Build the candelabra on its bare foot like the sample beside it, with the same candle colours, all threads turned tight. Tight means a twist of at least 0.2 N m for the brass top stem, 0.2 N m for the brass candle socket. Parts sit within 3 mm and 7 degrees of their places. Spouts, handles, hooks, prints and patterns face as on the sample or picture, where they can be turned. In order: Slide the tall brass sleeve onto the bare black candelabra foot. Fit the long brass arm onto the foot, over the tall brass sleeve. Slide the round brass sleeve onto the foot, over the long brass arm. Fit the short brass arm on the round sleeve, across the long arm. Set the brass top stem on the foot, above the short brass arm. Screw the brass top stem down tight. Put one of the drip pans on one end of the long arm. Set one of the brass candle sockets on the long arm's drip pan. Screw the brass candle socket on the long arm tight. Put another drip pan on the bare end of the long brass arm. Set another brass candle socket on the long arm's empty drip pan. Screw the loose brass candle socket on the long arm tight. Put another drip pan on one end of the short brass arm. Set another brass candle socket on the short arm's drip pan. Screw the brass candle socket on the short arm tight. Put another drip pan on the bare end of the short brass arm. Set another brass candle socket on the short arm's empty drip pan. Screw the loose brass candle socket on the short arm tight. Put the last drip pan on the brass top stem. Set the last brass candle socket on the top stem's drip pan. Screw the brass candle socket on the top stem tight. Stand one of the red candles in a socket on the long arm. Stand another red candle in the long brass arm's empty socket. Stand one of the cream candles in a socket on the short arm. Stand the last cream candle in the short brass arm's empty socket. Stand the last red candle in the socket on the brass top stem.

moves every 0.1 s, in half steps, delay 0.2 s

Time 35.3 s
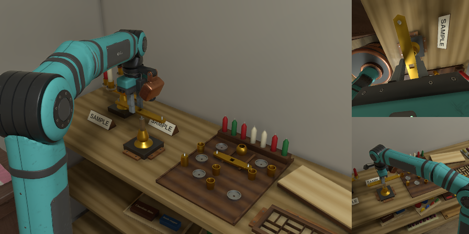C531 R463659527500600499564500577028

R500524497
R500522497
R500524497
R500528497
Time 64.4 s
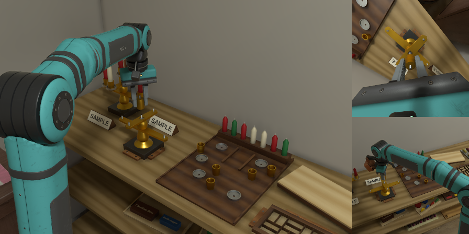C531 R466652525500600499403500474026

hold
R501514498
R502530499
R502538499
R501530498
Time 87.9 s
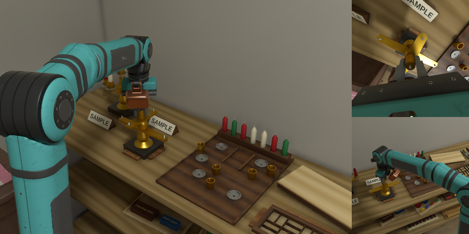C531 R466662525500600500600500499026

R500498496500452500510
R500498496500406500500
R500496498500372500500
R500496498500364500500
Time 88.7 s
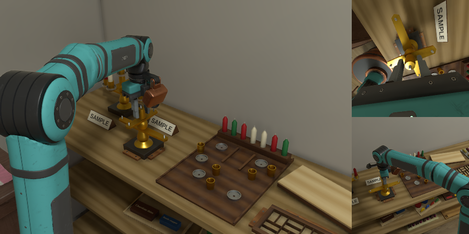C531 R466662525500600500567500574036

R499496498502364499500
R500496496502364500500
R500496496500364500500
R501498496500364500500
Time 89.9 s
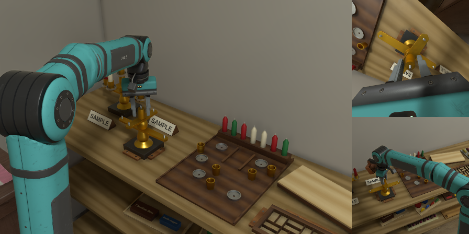C531 R466662525501600500402500480036

R501496498502364501500
R500496497501364501500
R500496496500364500500
R499498496500364500500
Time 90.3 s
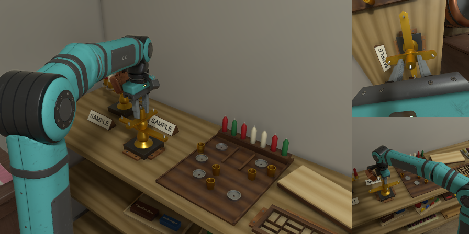C531 R466662525500600500449500414036

R500498498500364500500
R500498498500364500500
R501498498500364500500
R501498498500372500500
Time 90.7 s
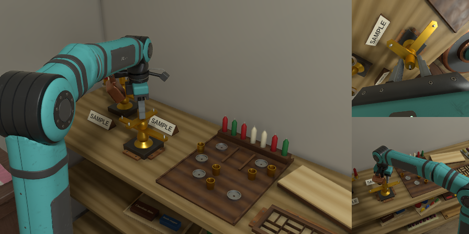C531 R466662525500600500540500408036

R500496497500412500500
R500496497500456500500
hold
hold
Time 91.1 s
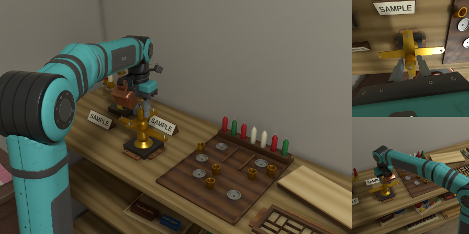C531 R466662525500600500589500454036

hold
R499498498500546500464
R499498498500592500500
R501498497500628500500
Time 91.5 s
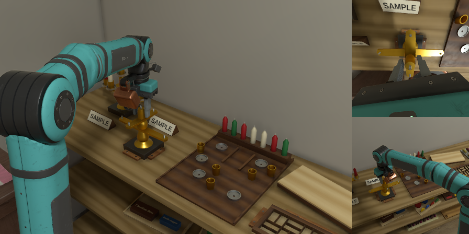C531 R466662525500600500590500455034

R500498497500636500500
R500498497500636500500
R499498497500636500500
R501498498500636500500
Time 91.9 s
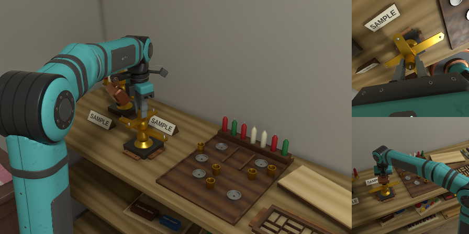C531 R466662525500600500546500411025

R500498498500636500500
R500498498500636500500
R499498498500636500500
R501498497500636500500
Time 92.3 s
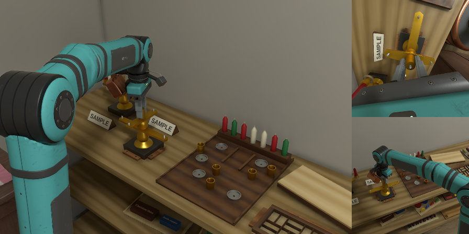C531 R466662525500600500465500406025

R500498497500636500500
R499498497500636500500
R501498498500636500500
R500498498500636500500
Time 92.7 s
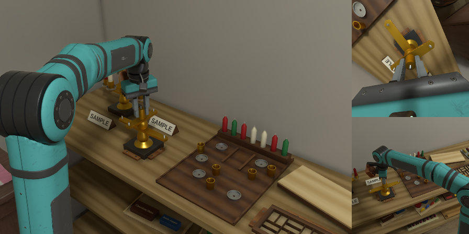C531 R466662525500600500407500463025

R500498498500636500500
R500498498500636500500
R501498497500638500500
R500498497500638500500
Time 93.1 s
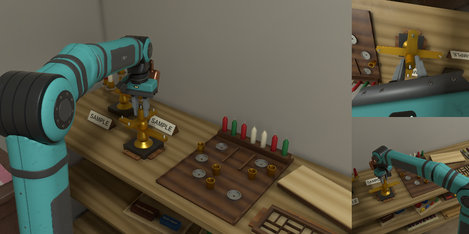C531 R466662525500600500410500544025

R500498497500636500500
R501498498500636500500
R501498498500636500500
R500498498500636500500
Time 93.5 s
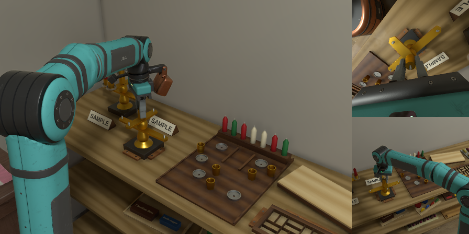C531 R466662525500600500483500599025

R500498498500636500500
R501498497500636500500
R501498497500500500500
hold
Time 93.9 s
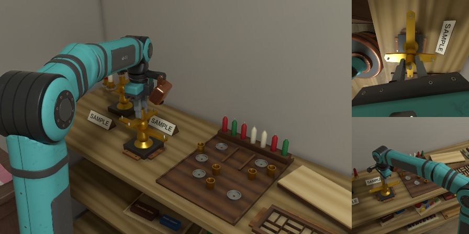C531 R466662525500600500553500585025

hold
hold
hold
R499496498500502500500
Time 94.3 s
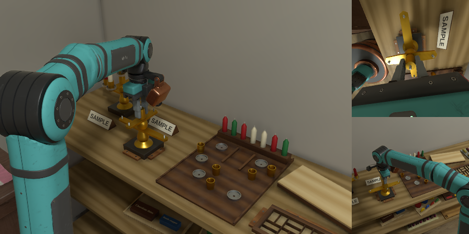C531 R466662525500600500555500583026

R499496498500524500500
R499496498500544500500
R501496497502544499500
hold
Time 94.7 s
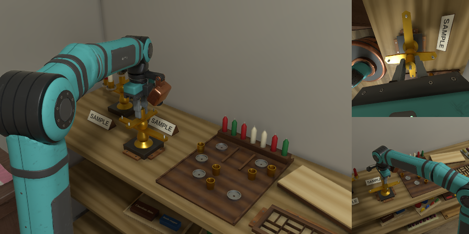C531 R466662525500600499555500583025

hold
hold
R500496497500502500528
hold
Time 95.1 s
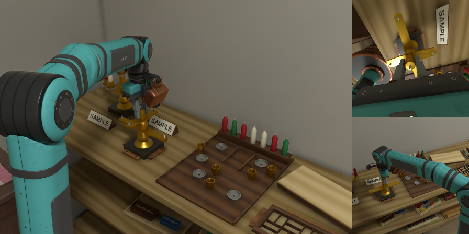C531 R466662525500600500570500572026

hold
hold
hold
hold
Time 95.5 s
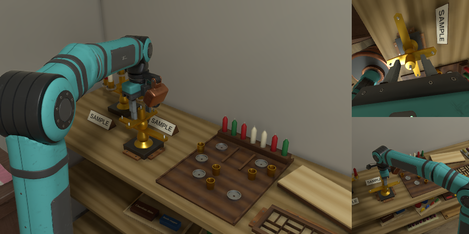C531 R466662525500600500570500571054

R501496496
R514490483500494500500
R530484468500486500500
R556492446501474501500
R575506428501464501500
R589520416500460500500
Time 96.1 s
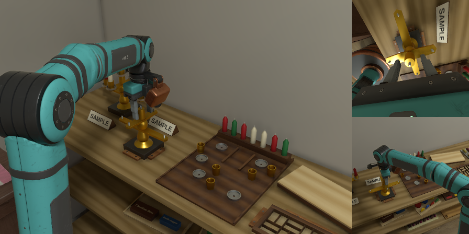C531 R469661522500600500566500575054

R591528412500458500500
R591530412499458498500
R591530414501458497500
R592530414499458498500
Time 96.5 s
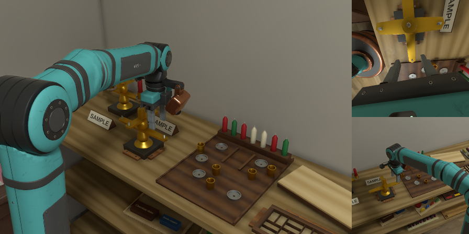C531 R483664510499600500549500587054

R590530414500458500500
R591530413500458500500
R591530412499458498500
R591532411500458498500
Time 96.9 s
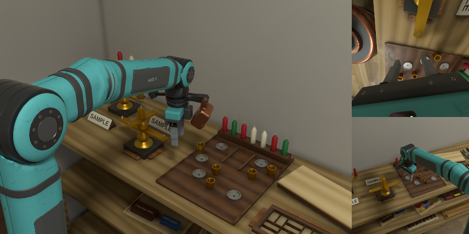C531 R499670495499600500525500597054

R590532414500456498500
R591532412500456498500
R593530415500458498500
R591530415500458498500
